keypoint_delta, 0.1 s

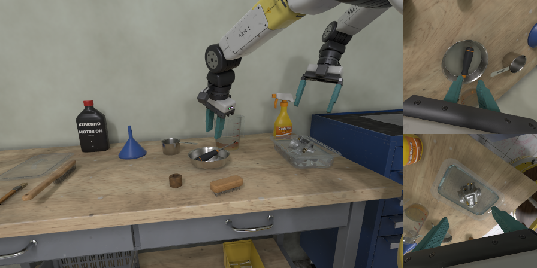R 393 121 791, -34 92 -19, 74 14 -66, 100. L 35 188 738, -9 89 45, -62 -40 68, 34. Camera 1196, -1 26 97, 100 3 0

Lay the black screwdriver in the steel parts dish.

R500500500500500500500500500 L501472496500500500500500500
